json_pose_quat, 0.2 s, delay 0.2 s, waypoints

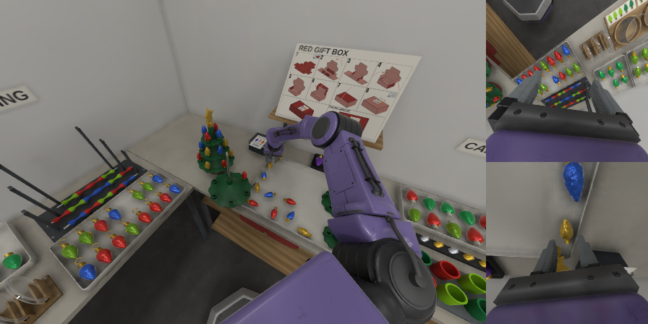R 615 -480 61, 19 -15 -97, 63 77 1, 40. L 475 401 424, 0 0 -100, 21 98 0, 94. Base. Head -28 46. Camera 121 -38 708, 61 -33 -72, -47 -88 0
{"right": {"position": [0.615, -0.480, 0.061], "rotation": [0.114, 0.334, 0.935, -0.038], "gripper": 0.040}, "left": {"position": [0.475, 0.401, 0.424], "rotation": [0.001, -0.104, -0.995, 0.002], "gripper": 0.094}, "base": [0.000, 0.000, 0.000], "head": [-0.487, 0.803]}

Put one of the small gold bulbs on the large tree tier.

{"right": {"position": [0.617, -0.481, 0.045], "rotation": [0.112, 0.378, 0.918, -0.043]}, "left": {"position": [0.475, 0.401, 0.423]}, "head": [-0.487, 0.800]}
